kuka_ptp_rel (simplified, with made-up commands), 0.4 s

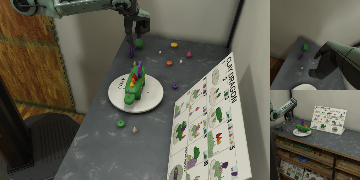R joints 31 12 91 34 -90 -68, 553 -147 154, -1 -1 -100, 75 66 -2, 30, tips 20 22 148, 20 90 150, 8 52 90, -13 48 80. Torso joints 824. Base. Camera 251 -992 715, 24 68 -69, 94 -34 -1

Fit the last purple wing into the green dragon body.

PTP_REL {A1 -9.81, A2 -4.55, A3 -1.67, A4 -3.86, A5 14.05, A6 10.30}
GRIP(30.6)
